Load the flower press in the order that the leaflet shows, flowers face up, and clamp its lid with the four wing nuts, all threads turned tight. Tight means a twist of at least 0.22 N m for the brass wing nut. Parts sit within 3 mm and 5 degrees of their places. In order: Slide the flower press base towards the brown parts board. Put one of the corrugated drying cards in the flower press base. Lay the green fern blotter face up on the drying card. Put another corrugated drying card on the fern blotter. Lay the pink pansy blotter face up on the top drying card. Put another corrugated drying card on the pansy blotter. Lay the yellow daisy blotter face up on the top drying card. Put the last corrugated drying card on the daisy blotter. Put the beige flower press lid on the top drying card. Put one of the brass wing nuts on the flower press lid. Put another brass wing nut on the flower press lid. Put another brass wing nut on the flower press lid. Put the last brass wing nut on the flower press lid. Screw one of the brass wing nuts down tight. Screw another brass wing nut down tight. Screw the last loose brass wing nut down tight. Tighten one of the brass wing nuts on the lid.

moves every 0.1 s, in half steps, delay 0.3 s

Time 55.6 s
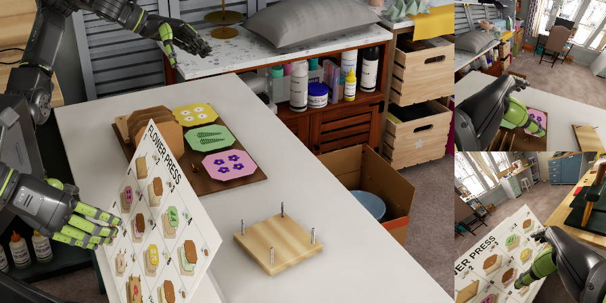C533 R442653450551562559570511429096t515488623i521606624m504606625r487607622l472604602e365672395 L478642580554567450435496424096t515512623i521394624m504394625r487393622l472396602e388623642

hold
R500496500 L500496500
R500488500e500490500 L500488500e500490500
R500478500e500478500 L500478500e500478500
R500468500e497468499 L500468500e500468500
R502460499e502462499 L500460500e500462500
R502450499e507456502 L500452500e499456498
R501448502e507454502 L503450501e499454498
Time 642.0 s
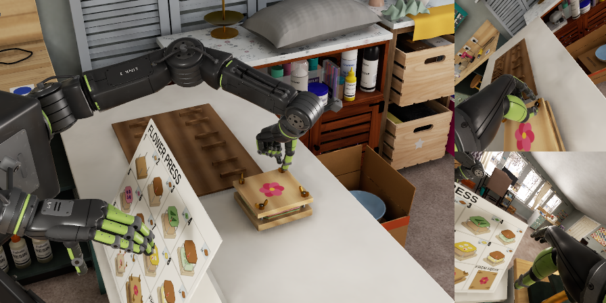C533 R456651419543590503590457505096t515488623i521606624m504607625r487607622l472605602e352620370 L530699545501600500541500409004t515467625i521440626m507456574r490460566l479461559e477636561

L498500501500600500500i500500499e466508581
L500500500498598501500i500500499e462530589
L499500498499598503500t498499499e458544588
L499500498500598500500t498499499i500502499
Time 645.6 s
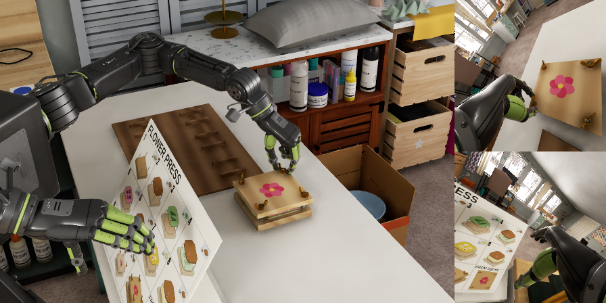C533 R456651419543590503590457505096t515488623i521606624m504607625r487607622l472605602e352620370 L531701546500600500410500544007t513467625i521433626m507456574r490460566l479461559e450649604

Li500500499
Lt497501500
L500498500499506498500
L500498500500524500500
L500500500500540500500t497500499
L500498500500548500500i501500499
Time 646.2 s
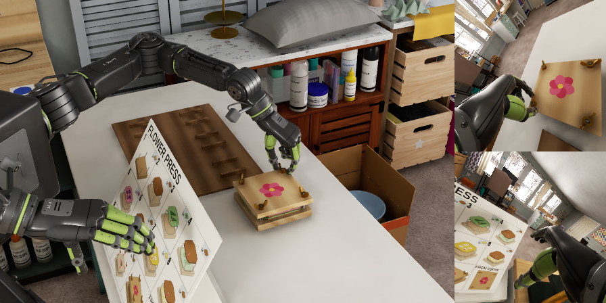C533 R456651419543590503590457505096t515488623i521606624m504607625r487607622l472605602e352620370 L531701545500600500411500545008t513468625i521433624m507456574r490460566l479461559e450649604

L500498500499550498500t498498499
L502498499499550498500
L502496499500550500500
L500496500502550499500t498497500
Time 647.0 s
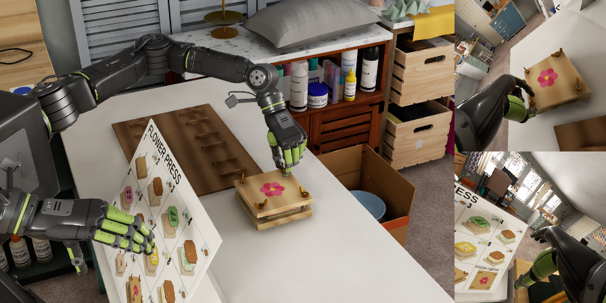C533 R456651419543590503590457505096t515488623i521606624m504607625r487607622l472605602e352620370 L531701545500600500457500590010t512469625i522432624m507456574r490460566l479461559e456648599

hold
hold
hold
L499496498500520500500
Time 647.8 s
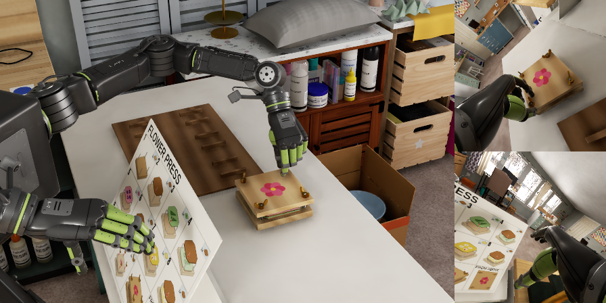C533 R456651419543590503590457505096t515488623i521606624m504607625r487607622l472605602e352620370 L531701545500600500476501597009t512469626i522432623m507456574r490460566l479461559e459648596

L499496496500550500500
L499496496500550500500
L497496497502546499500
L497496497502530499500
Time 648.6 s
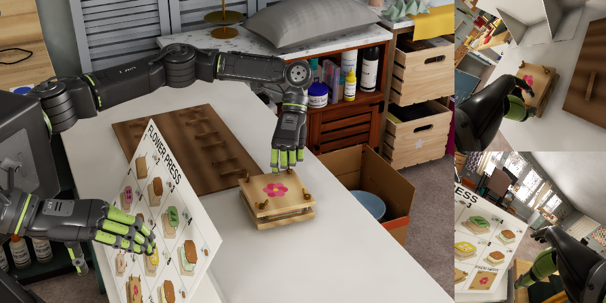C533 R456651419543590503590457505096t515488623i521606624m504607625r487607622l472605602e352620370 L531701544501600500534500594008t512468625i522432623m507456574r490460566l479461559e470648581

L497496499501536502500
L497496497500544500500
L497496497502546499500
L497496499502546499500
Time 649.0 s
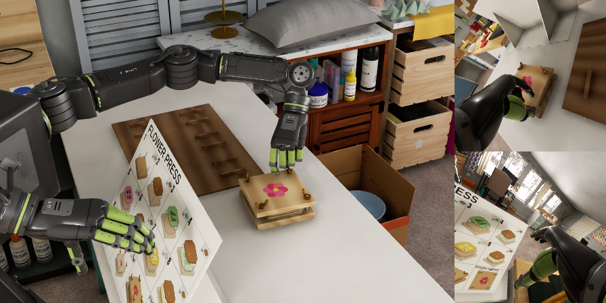C533 R456651419543590503590457505096t515488623i521606624m504607625r487607622l472605602e352620370 L531701545500600500546500589007t512467625i522432623m507456574r490460566l479461559e473649576

L497494497502542499500
L497496497500526500500
hold
hold
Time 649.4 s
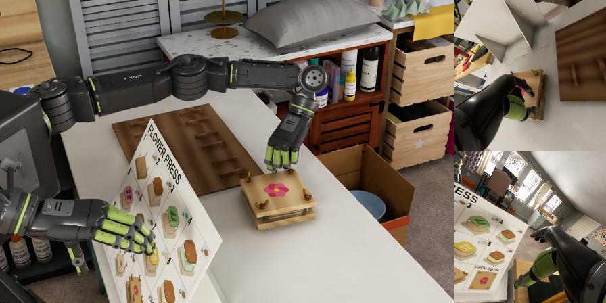C533 R456651419543590503590457505096t515488623i521606624m504607625r487607622l472605602e352620370 L531701544501600500572500570006t512466625i522432623m507456574r490460566l479461559e478650564

hold
hold
hold
L498496501500470500500t503506500i493503503e485486543
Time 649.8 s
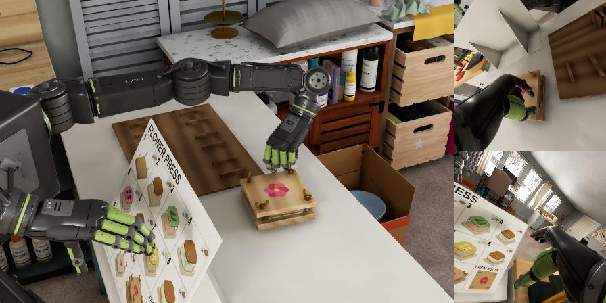C533 R456651419543590503590457505096t515488623i521606624m504607625r487607622l472605602e352620370 L531701544500600499574500567006t512465625i522432623m507456574r490460566l479461559e479650562

L498492501500440500500t503501498i493496502
L497486503498430501500t503494497i496503500m500500498r500500498l500500498
L496482501497434499500t501503500i498503500m500500501r499500500l500500501
L496478501497448499500r500500501
L499478503498462501500r500500501
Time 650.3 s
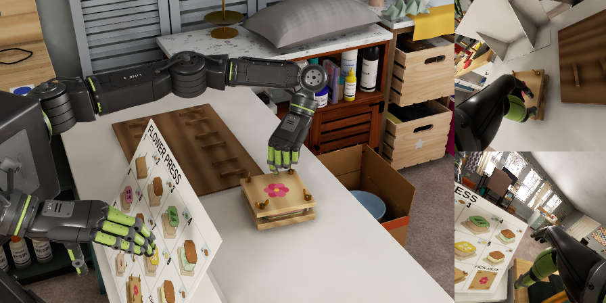C533 R456651419543590503590457505096t515488623i521606624m504607625r487607622l472605602e352620370 L531699544500600500548500588006t515465623i516432625m507456573r490460566l478461559e473647576

L500484500500470500500
L498494501499470498500
L496498501499452498500e462498549
L496498501498432501500
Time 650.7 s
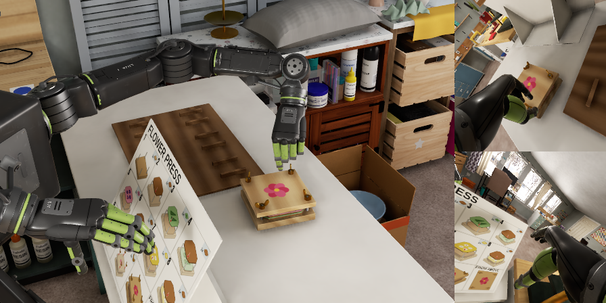C533 R456651419543590503590457505096t515488623i521606624m504607625r487607622l472605602e352620370 L531696545500600500521500598009t515470624i515435625m507456575r490460566l478461560e467646586

L497498499497418499500
L497498499499410498500
L497496497499412498500
L497496497498416501500
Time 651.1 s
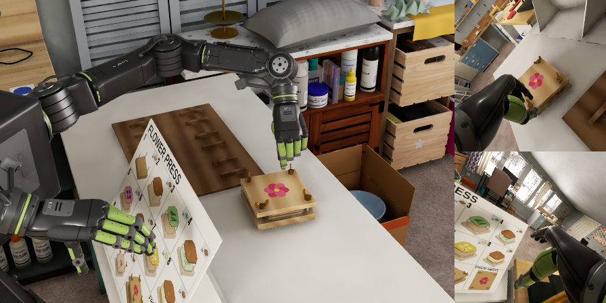C533 R456651419543590503590457505096t515488623i521606624m504607625r487607622l472605602e352620370 L531696545500600500480500598010t515471624i515435625m507456575r490460566l478461560e458647597

L497498497498418501500
L499498496498420501500
L499498496500418500500e499492498
L499498498500414500500
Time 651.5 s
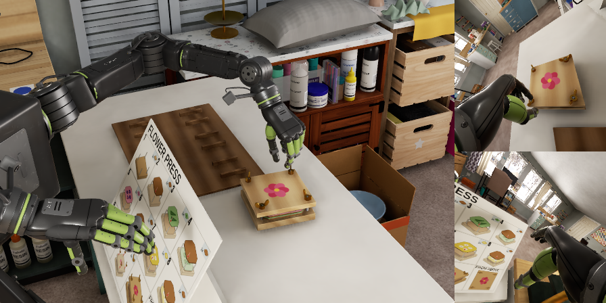C533 R456651419543590503590457505096t515488623i521606624m504607625r487607622l472605602e352620370 L531696545500600500425500566010t515471624i515435625m507456575r490460566l478461560e450649604

L499496498500410500500
L500498500502406499500
L500496500502406499500e547466452
L500496500502406499500
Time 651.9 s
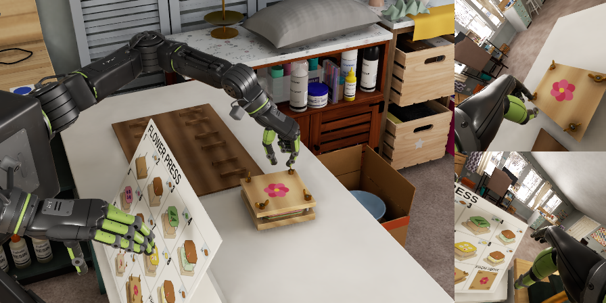C533 R456651419543590503590457505096t515488623i521606624m504607625r487607622l472605602e352620370 L531696545500600499400500502010t515471624i515435625m507456575r490460566l478461560e452647602

L501496502502404499500
L500498500501404502500
L500496500501408502500e548478425
L498498501501414502500
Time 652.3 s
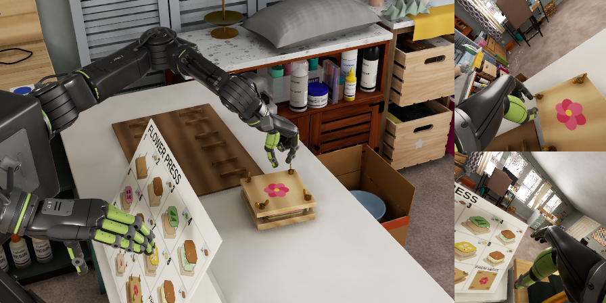C533 R456651419543590503590457505096t515488623i521606624m504607625r487607622l472605602e352620370 L531696545501600499422501437010t515471624i515435625m507456575r490460566l478461560e463641591

L498496501500428500500
L496498501500450500500
L496498501501472502500
L498498501501488502500
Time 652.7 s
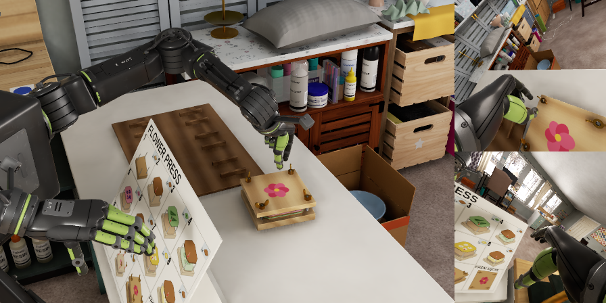C533 R456651419543590503590457505096t515488623i521606624m504607625r487607622l472605602e352620370 L532696545501600499474500404010t515471624i515435625m507456575r490460566l478461560e472638577

hold
hold
hold
hold
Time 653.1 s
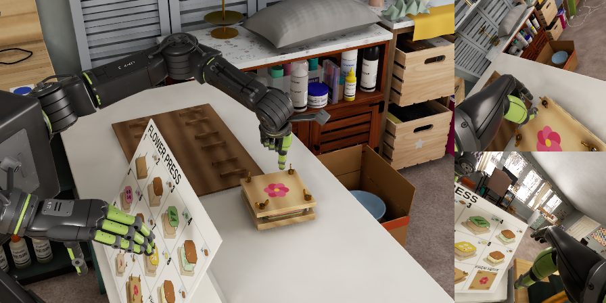C533 R456651419543590503590457505096t515488623i521606624m504607625r487607622l472605602e352620370 L531696545500600500487500401010t515471624i515435625m507456575r490460566l478461560e473639574

L498496501
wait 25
L499496498500510500500
L501496497500526500500
L501496497500546500500
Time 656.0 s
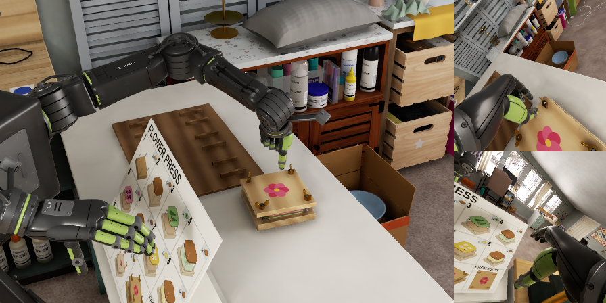C533 R456651419543590503590457505096t515488623i521606624m504607625r487607622l472605602e352620370 L531696545500600500486500401010t515471624i515435625m507456575r490460566l478461560e473639574

L503496497500566500500e475496544
L505496496500580500500
L505498496500588500500
L507498496499590498500
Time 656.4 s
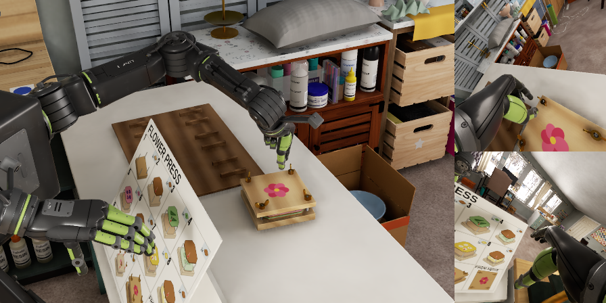C533 R456651419543590503590457505096t515488623i521606624m504607625r487607622l472605602e352620370 L532696545500600500455500411010t515471624i515435625m507456575r490460566l478461560e470638580

L507496496499592498500e457518559
L507496496500592500500e457516553
L507496496500590500500
L505496496497582499500
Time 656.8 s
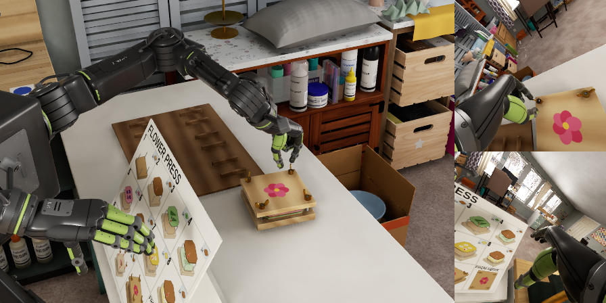C533 R456651419543590503590457505096t515488623i521606624m504607625r487607622l472605602e352620370 L534696544500600501410500457010t515471624i515435625m507456575r490460566l478461560e461642593

L506494498497572499500
L504496499497552499500
L502496499499532498500
L499498498500516500500
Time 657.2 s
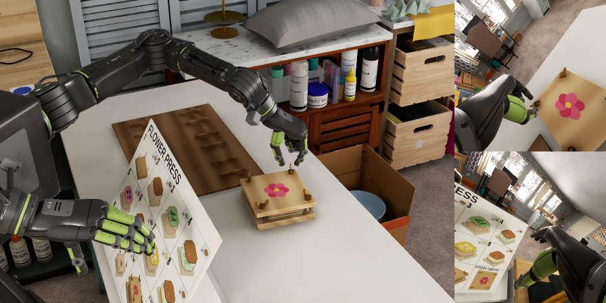C533 R456651419543590503590457505096t515488623i521606624m504607625r487607622l472605602e352620370 L536695543500600501402500517010t515471624i515435625m507456575r490460566l478461560e455645600

hold
hold
hold
L498496501
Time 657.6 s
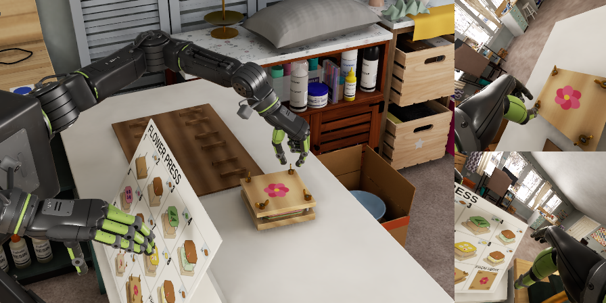C533 R456651419543590503590457505096t515488623i521606624m504607625r487607622l472605602e352620370 L536695543501600500405501533010t515471624i515435625m507456575r490460566l478461560e454646601

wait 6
Lt500497500i503504500
hold
Li503503500
Li503501500
Li503500500
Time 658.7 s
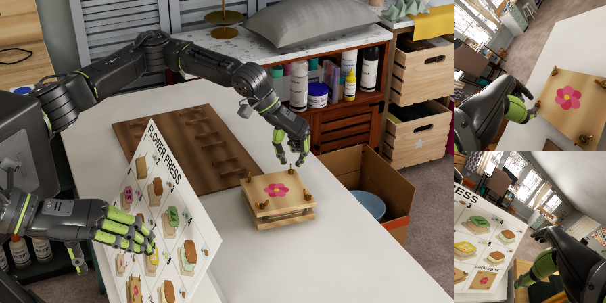C533 R456651419543590503590457505096t515488623i521606624m504607625r487607622l472605602e352620370 L536695543501600500405500532006t515469624i517438625m507456575r490460566l478461560e454646601

hold
Li501500500
hold
hold
L501510502500502500500
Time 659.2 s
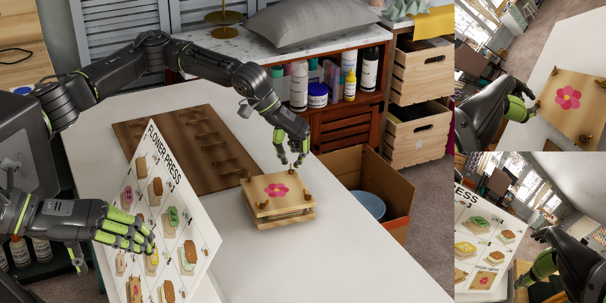C533 R456651419543590503590457505096t515488623i521606624m504607625r487607622l472605602e352620370 L536695543501600500405500532005t515468624i521439625m507456575r490460566l478461560e454646601

L503522508500508500500
L502518506500532500500
L501508504500560500500
L500500500500570500500
L499498498500568500500
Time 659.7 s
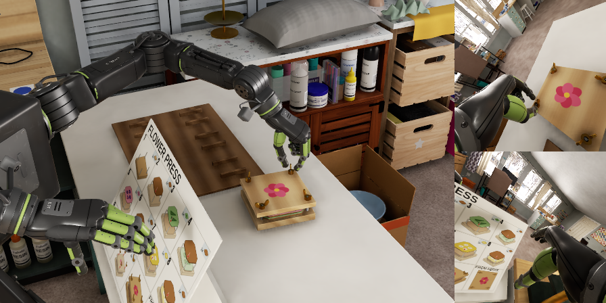C533 R456651419543590503590457505096t515488623i521606624m504607625r487607622l472605602e352620370 L537698544500600500409500542005t515468624i521439625m507456575r490460566l478461560e454647601

L499498498500554500500
L499500498499536498500t500499500e513496487
L497500499499520498500t499497500i500501500
Lt498496499
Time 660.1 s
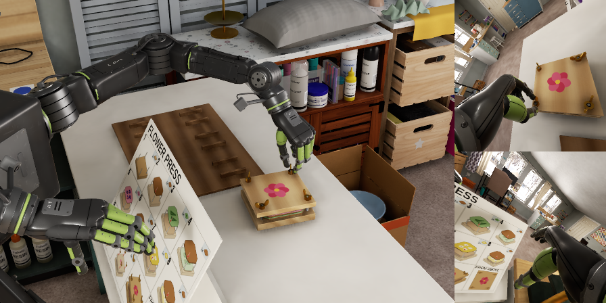C533 R456651419543590503590457505096t515488623i521606624m504607625r487607622l472605602e352620370 L537699544500600500441500581006t516469625i521439626m507456575r490460566l478461560e457648598

Lt497494498i500503499
Lt497493498i500504499
Li500505498
L497500499502504499500t496493498i501505498
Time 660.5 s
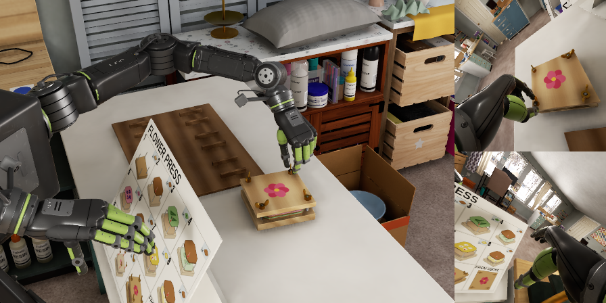C533 R456651419543590503590457505096t515488623i521606624m504607625r487607622l472605602e352620370 L537699544500600499446501584005t517468625i521438626m507456575r490460566l478461560e458647597

L499502498502514499500
L499504498500522500500
L497504499500526500500t495499499i500501500
L497504499501526502500t493498499i500502500
L497504499501518502500t491498499i499505500
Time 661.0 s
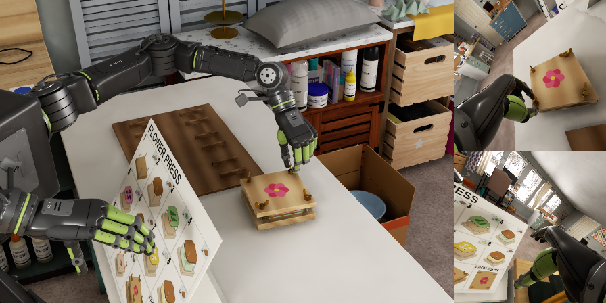C533 R456651419543590503590457505096t515488623i521606624m504607625r487607622l472605602e352620370 L537699544501600499453501588005t518468625i521438625m507456575r490460566l478461560e459647596

Lt489496499i500506500
Lt488495499i501507500
L498504501502502499500t487493498i502507498
hold
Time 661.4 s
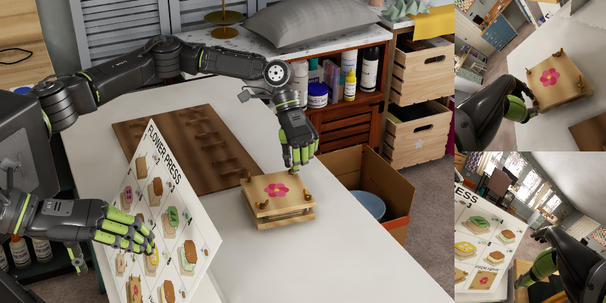C533 R456651419543590503590457505096t515488623i521606624m504607625r487607622l472605602e352620370 L537699543500600499464501593007t519470625i520438626m507456575r490460566l478461560e461647594

hold
hold
hold
hold
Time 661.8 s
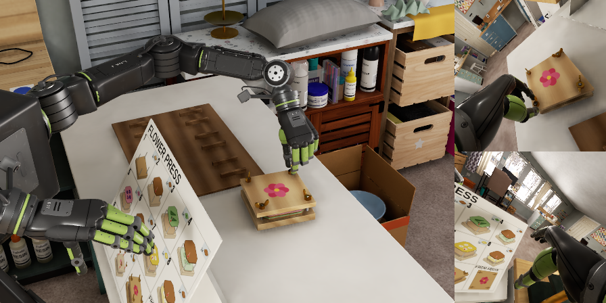C533 R456651419543590503590457505096t515488623i521606624m504607625r487607622l472605602e352620370 L537699543500600500464501593006t517469625i521439626m507456575r490460566l478461560e461647594

hold
hold
L498508501500508500500
L498510501500516500500
L498510501503518501500
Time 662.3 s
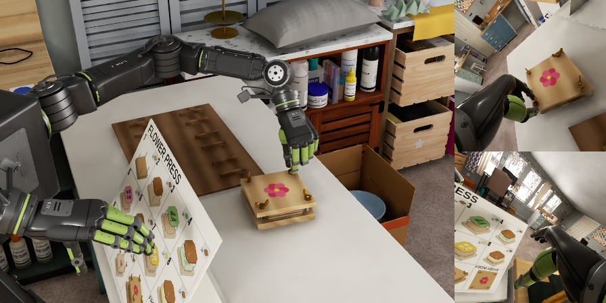C533 R456651419543590503590457505096t515488623i521606624m504607625r487607622l472605602e352620370 L537699543500600500464500593006t516469625i521439626m507456575r490460566l478461560e461647594

L498510501503518501500
hold
L497508503500506500500
hold
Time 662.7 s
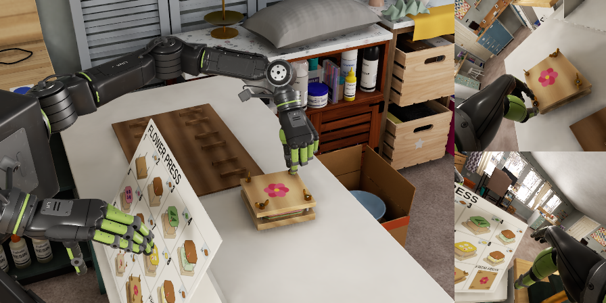C533 R456651419543590503590457505096t515488623i521606624m504607625r487607622l472605602e352620370 L537699543500600500472500596006t516469625i521439626m507456575r490460566l478461560e463648591

hold
hold
hold
hold
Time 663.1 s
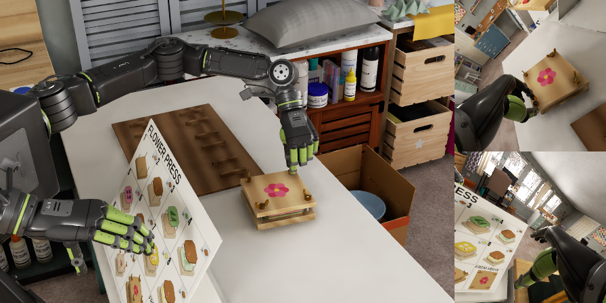C533 R456651419543590503590457505096t515488623i521606624m504607625r487607622l472605602e352620370 L537699543501600499475501597006t516469625i521439626m507456575r490460566l478461560e463648591

hold
hold
hold
hold
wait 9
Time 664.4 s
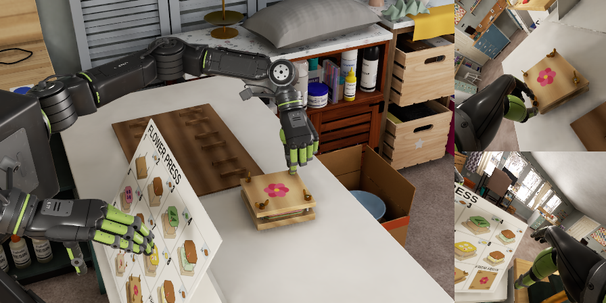C533 R456651419543590503590457505096t515488623i521606624m504607625r487607622l472605602e352620370 L537700543500600499475501597005t513468625i522440626m507456575r490460566l478461560e463648591

hold
hold
hold
hold
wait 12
